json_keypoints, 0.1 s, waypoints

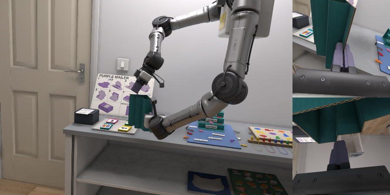R 477 28 1028, 48 15 -87, -30 95 1, 0. L 374 110 921, 33 -94 0, -94 -33 0, 1. Base. Camera 232 1318 1250, 14 -97 -19, -99 -16 7
{"right": {"points": [420.1, 9.8, 1132.2, 480.2, 18.6, 1028.2, 474.3, 37.7, 1028.3]}, "left": {"points": [334.8, 222.9, 920.8, 364.1, 106.1, 920.9, 384.1, 113.0, 920.9]}, "base": [0.0, 0.0, 0.000]}

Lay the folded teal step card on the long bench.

{"right": {"points": [425.1, 14.5, 1132.3, 486.7, 2.5, 1027.6, 480.6, 47.1, 1028.6]}, "left": {"points": [333.8, 222.8, 920.3, 364.0, 106.2, 920.9, 382.9, 112.8, 921.0]}, "base": [0.1, 0.0, 0.000]}
